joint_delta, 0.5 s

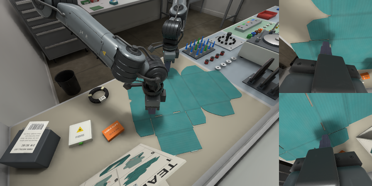R joints 10 16 -29 68 -45 -63 16, 398 -178 45, 0 0 -100, 80 -60 0, 0. L joints -7 13 -47 87 -12 -72 113, 234 47 46, 0 0 -100, 80 -61 0, 0. Torso joints 684. Camera 634 -366 496, -57 33 -75, 55 83 -5

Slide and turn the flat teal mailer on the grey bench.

R546523500387527584432501 L481528536475491557477501
